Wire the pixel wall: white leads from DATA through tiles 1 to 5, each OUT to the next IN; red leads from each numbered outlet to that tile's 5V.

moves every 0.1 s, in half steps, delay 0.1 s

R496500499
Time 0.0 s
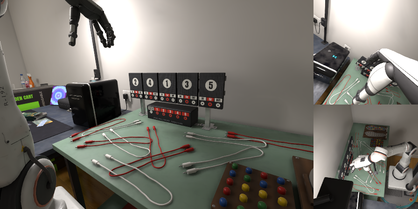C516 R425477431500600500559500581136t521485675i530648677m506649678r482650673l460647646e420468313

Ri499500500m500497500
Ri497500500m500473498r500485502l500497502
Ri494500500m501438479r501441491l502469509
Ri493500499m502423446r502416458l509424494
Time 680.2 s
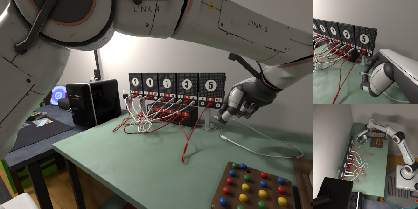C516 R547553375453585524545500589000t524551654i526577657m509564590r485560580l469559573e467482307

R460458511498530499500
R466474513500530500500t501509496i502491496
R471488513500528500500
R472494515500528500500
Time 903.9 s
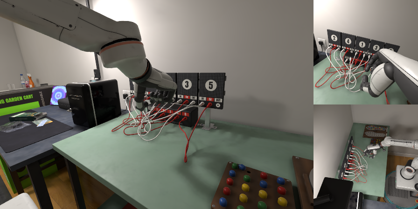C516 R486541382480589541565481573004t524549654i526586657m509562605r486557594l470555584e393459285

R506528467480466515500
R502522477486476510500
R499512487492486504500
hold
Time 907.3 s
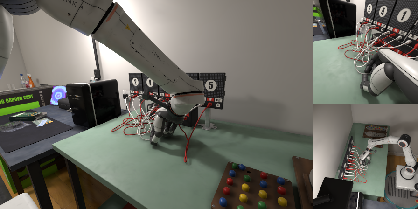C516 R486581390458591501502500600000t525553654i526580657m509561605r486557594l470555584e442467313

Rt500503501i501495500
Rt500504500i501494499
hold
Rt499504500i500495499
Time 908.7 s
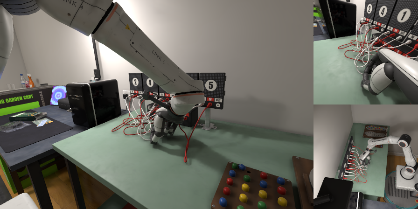C516 R486581390458591501502500600000t525557655i526574657m509562597r486557586l470557578e442467313

R496504499m500500496r500501496l500501497
R496498499m500500496r499501496l500501497
R496490499m500501496
R496478499501500498500t501512493i503487492r499502498l500501498
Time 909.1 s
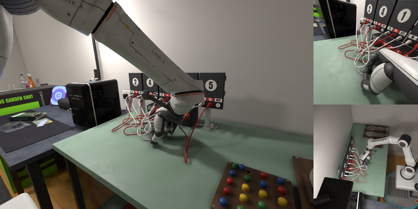C516 R486580390458591501502500600000t525557655i526574657m509562592r486558582l470558574e441467313

R497466500t500508496i502491495m500502498r500502498l500501498
R497456500500502500500t500507496i501492495l500501499
R496448502500504500500r500502499
R493438503500506500500i502492495
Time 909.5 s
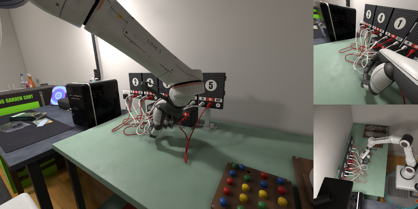C516 R486574390458591501503500600000t525556655i526574657m509564589r486560580l469560572e438465311

R493432503499506502500t501509495i502490494
R495430504500506503500t501510494i503489493
R497428505500506503500t501512494i503487493
R497430505499506502500t501514493i502486491
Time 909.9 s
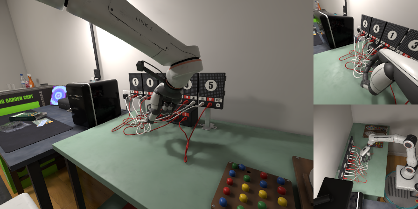C516 R485559391458591503508500600000t526556655i527574657m509564589r486561579l469560572e431462307

R498430506500504500500t499515492i498486491
R503432507502504501500t500515492
R507432507i500487492
R508432506499502502500
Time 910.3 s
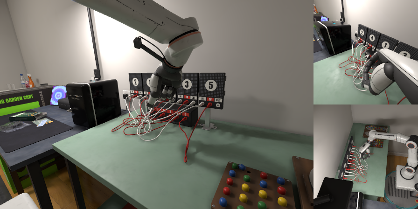C516 R486542392457590506512500599000t523558654i528571656m509564589r486561579l469560572e426460304

R510430507500502500500t503509496i501495496m500500501
R510432507500502500500t503508496m500499503r500499502l501499502
R512436504t503510495i501493495m500499504r500499503l501498503
R513444499t503512494i501489494m500500499r499500499l501500500
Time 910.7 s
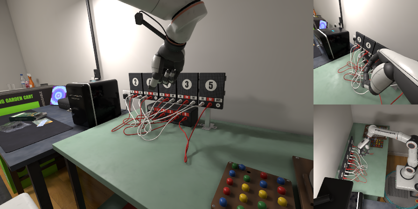C516 R489526394458590506514500599000t523558654i528573656m509563591r486561581l469559573e426460304

R515456496t502507497i500494497m500501496r499501497l500501497
R517462493t502502499i500499500l500501497
R519464491500498500500t501500499i500501500m500500499r500501499l500500499
R520464490m500499504r501499503l501499503
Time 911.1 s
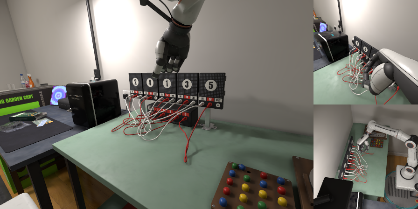C516 R493516392458590506514500599000t523557654i527573657m509564588r485561579l469560571e428460305

R519466491498498499500m500499506r501499505l501498504
R519464491m500499506r500498505l501498505
R517466490501496498500r500499503
R513474492m500500502r500499502
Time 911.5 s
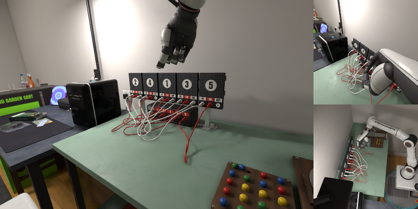C516 R498509391458591505512500599000t523556654i527574656m509563594r486560583l469558575e432462306

R506484495m500500502l501500501
R501494498
hold
Rr499500500
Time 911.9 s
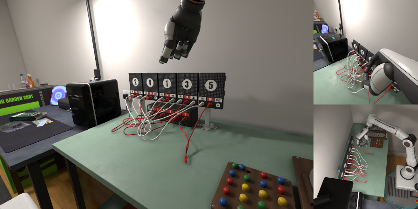C516 R501505389459591505511499599000t523556654i527574656m509562596r486559585l470557577e434463307

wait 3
R496500499
hold
R494502498
R496502499
hold
hold
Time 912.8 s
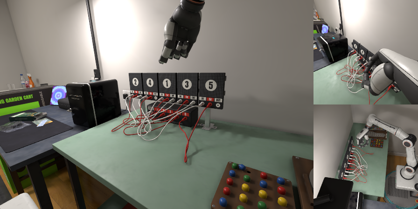C516 R500504389459591505511499599000t523556654i527574656m509562596r486559585l469557577e434462307

R492516497498502499500t501500500i500501500m500500501r500500502l501500501
R485536494498506499500t501496500i499506500m500499504r500500503l501498503
R474562491500508500500t501492500i499510500m499499508r500501505l501497504
R465582490500512500500t500492500i498510500m499500508r500501504l501498504
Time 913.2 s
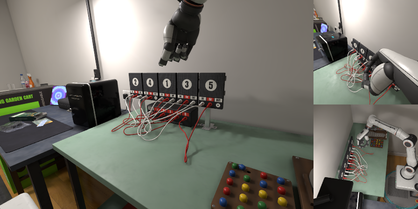C516 R499508389459591505513500599000t523556654i527576656m509562598r486558587l470557579e432462306

R462594488500514500500t500495501m500500503r500500503
R462594485500514500500m500500502r500499502l500500502
R463596486498514499500r500499502l500501502
R468594489500514497500m500500501r500499502
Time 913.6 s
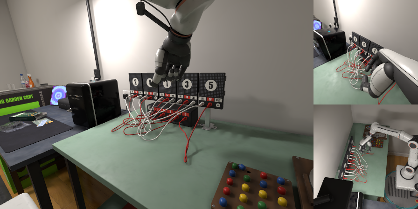C516 R492527386458590509522500598005t524548655i525586656m509562605r486559591l470554583e422459300

R474594491500512497500
R481592496500510497500r500499501
R484592498498508499500
R487592498500508500500
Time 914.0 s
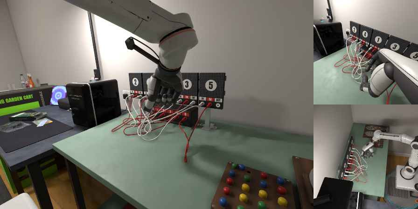C516 R487547385460591513531500595005t524548655i525586656m509561606r486558593l470555584e418458298

R490578497501508498500
R491560499500506497500
R493534500t501501499
hold
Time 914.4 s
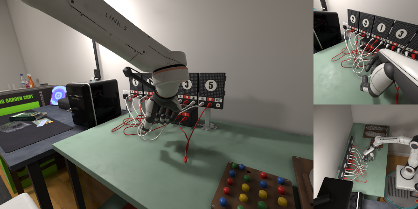C516 R485564384460591515536501593005t524548655i525586656m509561606r486557594l470555584e421458300

Rt500501500
hold
R497502500
hold
R496504502500498500500
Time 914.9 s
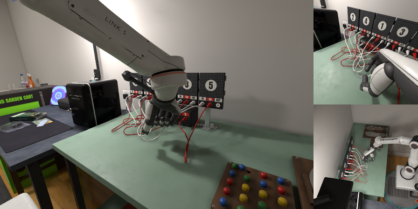C516 R484565384461591515536500593004t524549655i525586656m509561606r486557594l470555584e421458300

R494514508500494500500
R492528514500486500500
R489542522500478500500
R489548526500476500500
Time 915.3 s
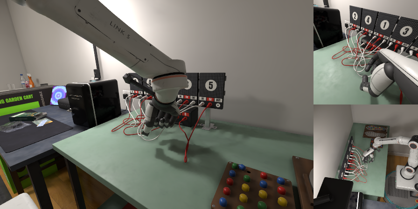C516 R484568385460591513531500595004t524549655i525586656m509561606r486557594l470555584e424459302

R488546523502480501500
R490540517502486501500i500499500
R495532511
R497526505
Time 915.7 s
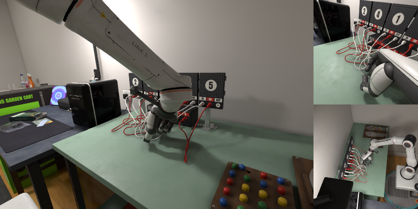C516 R482578390458591506516500599004t524549655i525586656m509561606r486557594l470555584e433463309

R496518502i500499500
R494514501i500498500
hold
Rt500503499i500497499m500500498r500500498l500500498
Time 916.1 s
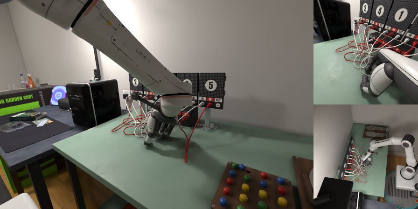C516 R482581391458591507516500599003t525549654i525585656m509561605r486557594l470555584e435463310

Rt500506498i501495498m500499495r500500496l501500496
Rr500500496l501501496
Rt500503500m500500495r500500496l501501496
Rm500500495r500500496l501501496
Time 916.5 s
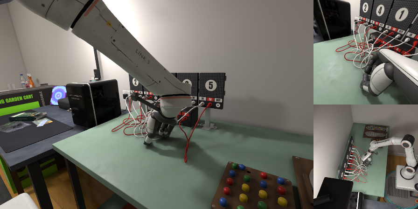C516 R481581391458591507516500599000t525554652i526580654m509561601r486557590l470556581e435464310

Rt500502501i500499500r500501496
Rt500506499i501494498m500500496r500501496l500501497
Rt501511496i502490495m500501496r500501496l500501497
Rt500511496i501490496m500501496r500501496l500501497
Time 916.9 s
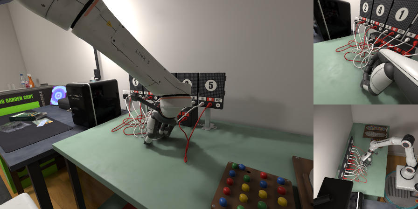C516 R481581391458591507516500599000t526556652i527578654m509561596r486558585l470557577e435464310

Rt500510496i501491496m500501497l500501497
Ri502491496m500501497r499501497l500501498
Rt500511495i502490495r499502498l500501498
Rm500502498l500501499
Rr500502499
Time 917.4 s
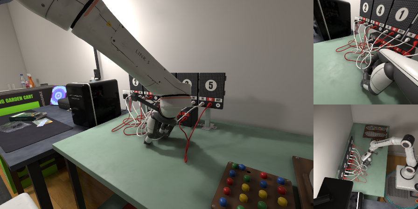C516 R481581391458591507516500599000t526558652i527576654m509562591r486559581l469559573e435464310

Rt500511495i502489495
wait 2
R496500502500498500500t500512495
R495494504
R495486504t500513494i502488493
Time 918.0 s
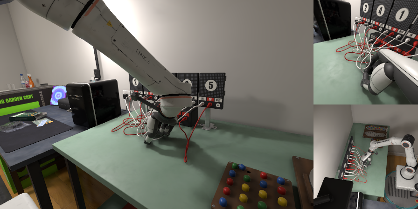C516 R481581391458591506515500599000t526558653i527576655m509564589r486561580l469559572e435464310

R495476504t500508496i501491496m500500499r499501499
R497468505t499505498i500495498
R497464505
R498470503i501494497
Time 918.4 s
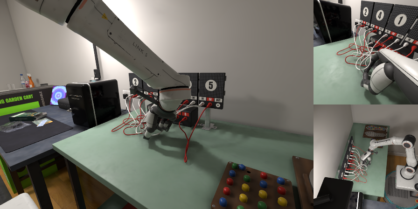C516 R481575392458591506515500599000t526558654i526576656m509564588r485561579l469559572e433463309

R499478502
R499490502
R497498500
hold
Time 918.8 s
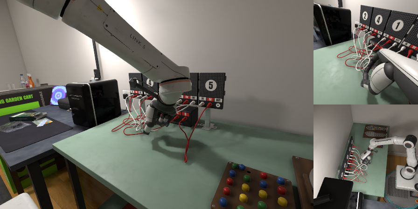C516 R481571392458591506515500599000t526558654i526576656m509564588r485561579l469559572e431462308

hold
R499488502
R499474502
R500458500t500507497
R502446501t500506497
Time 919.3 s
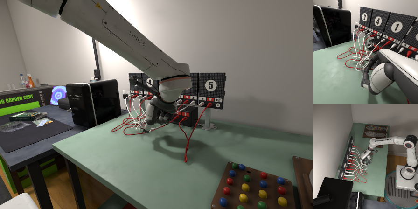C516 R481568392458591506515500599000t526558654i526576656m509564588r485561579l469559572e430461307

R503438502t500507497
R502442501t500508496i502492496m500500501
R502442501500500503500t500510495i502490495
R502442501t500508495i502491495
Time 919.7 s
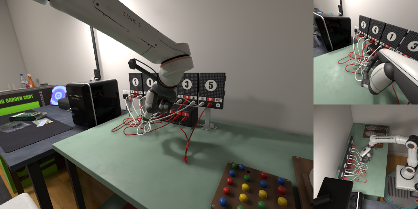C516 R482557393458591506515500599000t526558654i526576656m509564588r485561579l469559572e426460305

R505442503t500510495i502490495
R505442506t500511494i502489494
R507442507t500513493i502487493
R509444509t500509495i501491495m500500499
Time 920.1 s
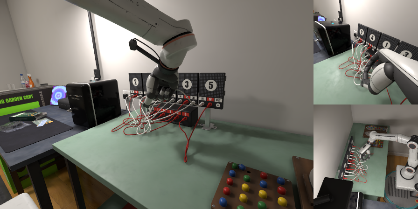C516 R483544393458590507515500599000t526559654i527576657m509564589r485561579l469559572e424459303

R510444510t499507496i500493496
R509444511t499506497
R510444510
R510442510
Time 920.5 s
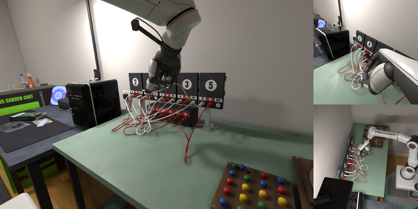C516 R486532395458590506515500599000t526558654i526576657m509564588r485561579l469559572e424460304

R510444507
R509450504
R511458498
R511466491500498500500
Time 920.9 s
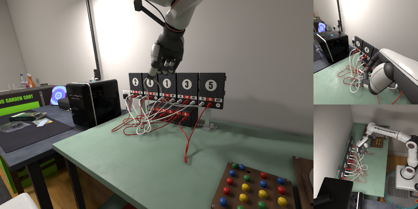C516 R489518397458590506515500599000t526558655i526576657m509564588r485561579l469559572e426460305

R513470485
R514470483500496500500
R515472486
R515472486500496500500t500507496m500500501
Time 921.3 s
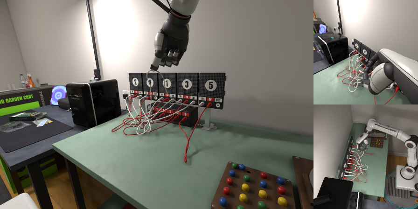C516 R493511394458590506514500599000t526558655i526576657m509564588r485561579l469559572e429461305

R513472485t500507497
R513472485500498497500
R509478487500498497500
R507484490500498500500
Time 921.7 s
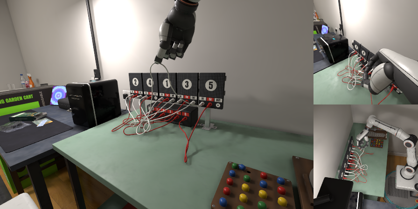C516 R496505391458591505512500599000t526558655i526576657m509564589r485561579l469559572e432462306

R502494494
hold
hold
hold
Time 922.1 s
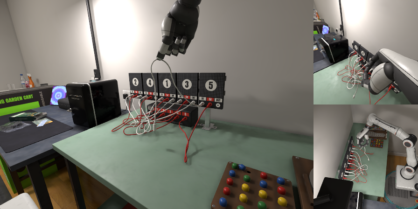C516 R499502389459591505511500599000t526558655i526576657m509564589r485561579l469559572e433462306

hold
hold
hold
hold
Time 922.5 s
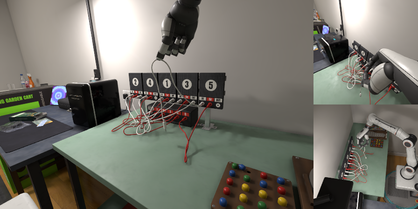C516 R498502389458591505511500599000t526558655i526576657m509564589r485561579l469559572e433462306

hold
hold
R492508494500498500500
R486516485500496500500
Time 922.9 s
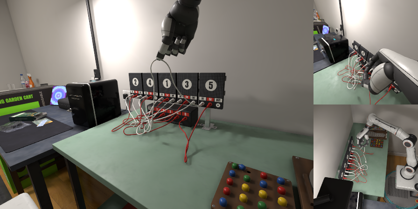C516 R498502389458591505511500599000t526558655i526576657m509564589r485561579l469559572e433462306

R480524473498494499500
R476530465498494499500
R474532464500494500500t500507496
R474534464500492500500
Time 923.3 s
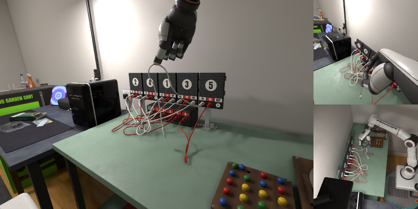C516 R496505385459591503507500600000t526558655i526576657m509564589r485561579l469559572e429461304

R476532468500492500500t500508496i502492496
R479532470499494502500t500510495i502491495
R484530474t500511494i502489494
R490528480t500509495i502490495
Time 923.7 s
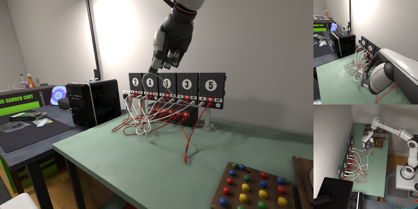C516 R490513377458591501502500600000t526559655i527576657m509564589r485561579l469559572e425459301

R492526484498500499500i502491495m500500499
R492526484t500507496i502493496
R490528483
R491528481
